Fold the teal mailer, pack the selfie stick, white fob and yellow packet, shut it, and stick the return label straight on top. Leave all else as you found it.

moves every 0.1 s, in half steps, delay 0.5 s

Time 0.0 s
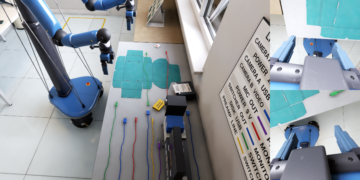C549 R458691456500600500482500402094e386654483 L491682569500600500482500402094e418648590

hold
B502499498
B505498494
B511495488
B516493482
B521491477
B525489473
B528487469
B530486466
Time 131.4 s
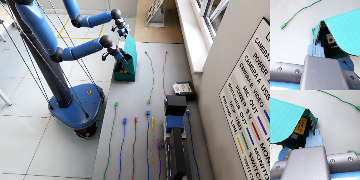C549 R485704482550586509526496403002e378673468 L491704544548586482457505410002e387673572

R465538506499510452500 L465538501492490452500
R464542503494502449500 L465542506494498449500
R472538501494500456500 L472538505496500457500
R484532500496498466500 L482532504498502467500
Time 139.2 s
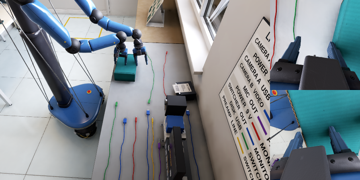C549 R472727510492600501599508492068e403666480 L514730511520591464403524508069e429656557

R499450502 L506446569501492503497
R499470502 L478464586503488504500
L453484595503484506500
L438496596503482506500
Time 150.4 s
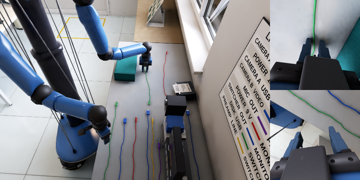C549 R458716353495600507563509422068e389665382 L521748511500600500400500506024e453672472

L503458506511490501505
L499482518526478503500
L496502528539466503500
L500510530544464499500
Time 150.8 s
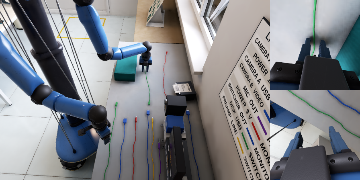C549 R458716353494600507563509422068e389665382 L521744511500600500400500506024e453672472

L503508531547466494500
L507502529549468490500
L513492526550472484500
L521486520550478475500
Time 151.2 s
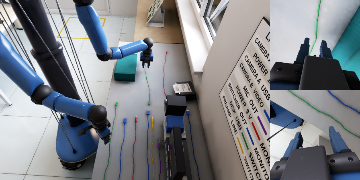C549 R458716353495600507563509422068e389665382 L522737513498599510400499497029e452673470

L528480515547486469503
L538474505543492462500
L546470495541498459500
L550466484538504455500
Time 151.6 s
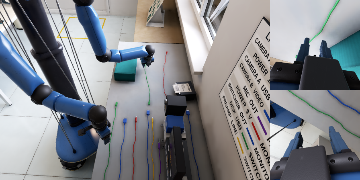C549 R458716353495600507563509422068e389665382 L522739520495590543405508471029e451673468

L556464473535510453500
L560466457527518451500
L563468443521526450500
L559470430512532452500
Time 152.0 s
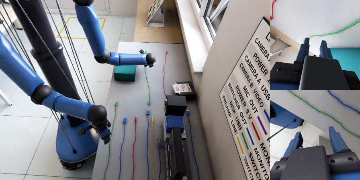C549 R458716353495600507563509422068e389665382 L529735523506569572414540468029e449673466

L557474417507536454500
L554480406503540456500
L547486398499544461503
L537494390492546468500
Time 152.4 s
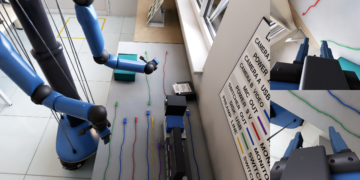C549 R458716353494600507563509422068e389665382 L541727517532542585433573489032e448673464

L529502384487546474500
L520508381485546481500
L510514382484546484500
L501520386483546489500
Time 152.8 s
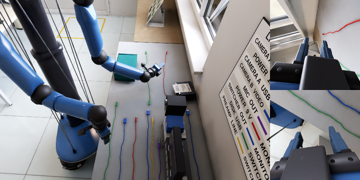C549 R458716353495600507563509422068e389665382 L554722499565519574463592508032e445674463

L493522396483542493500
L491516420486532497500
L495510447491522500500
L498504474496512500500
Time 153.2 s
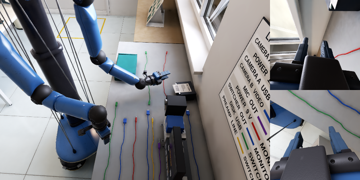C549 R458716353494600507563509422068e389665382 L560722473588509546485598509035e443674463

hold
hold
hold
L517504502501498494496
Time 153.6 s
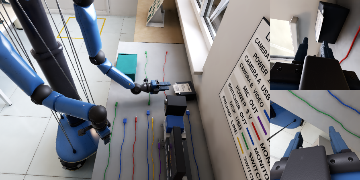C549 R458716353494600507563509422068e389665382 L560726451598507517493600501035e442674463

L532510504502498488490
L538510505501500489500
L537508504501500494485
L534504505
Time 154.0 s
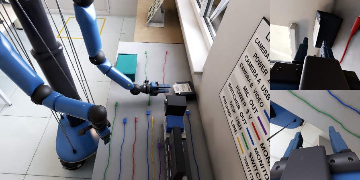C549 R458716353495600507563509422068e389665382 L559727447599507511493600499035e442674463

L528500504
L516498504
hold
hold
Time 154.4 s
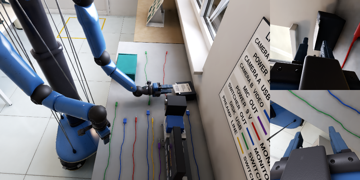C549 R458716353495600507563509422068e389665382 L565729448599501512499600500035e452673460

L498500499500500500480
hold
L500500500
hold
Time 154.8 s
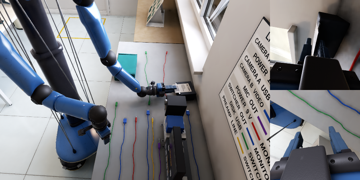C549 R458716353495600507563509422068e389665382 L571729449599499512500600500020e460671458

hold
hold
L500498500
L494482499
L487464500
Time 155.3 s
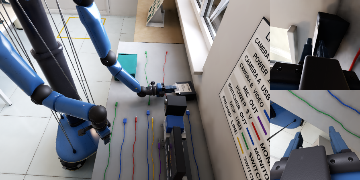C549 R458716353494600507563509422068e389665382 L571729449599500512500600500010e460671458

L479454497
L480450498
L489468499
hold
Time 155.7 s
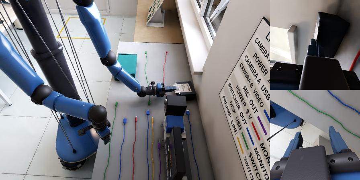C549 R458716353495600507563509422068e389665382 L571729449599500512500600500000e460671458

hold
L500500500
hold
hold
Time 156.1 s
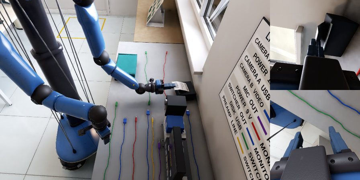C549 R458716353495600507563509423068e389665382 L567720448599500512500600500000e448673461

hold
hold
L484492487
L463482471
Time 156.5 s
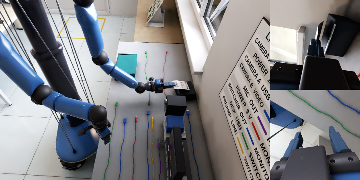C549 R459716353494600507563509422068e389665382 L567719448599500512500600500000e446673462

L443472455
L430464444
L426462439
L426464439
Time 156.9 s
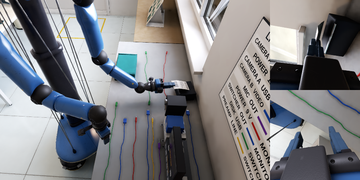C549 R458716353495600507563509422068e389665382 L567719448599500512500600500000e446673462

L428464440
L431466442
L444470453
L459478466
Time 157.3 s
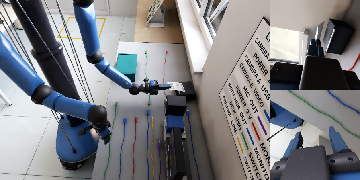C549 R458716353494600507563509422068e389665382 L556713439599500512500600500000e437674466

L480488482
L494496494
hold
hold
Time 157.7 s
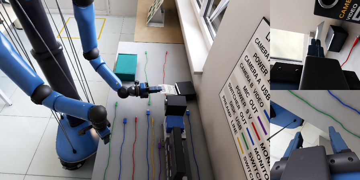C549 R458716353494600507563509422068e389665382 L538705425599500512500600500000e432673474

hold
B495502505
B487506514
B477510525
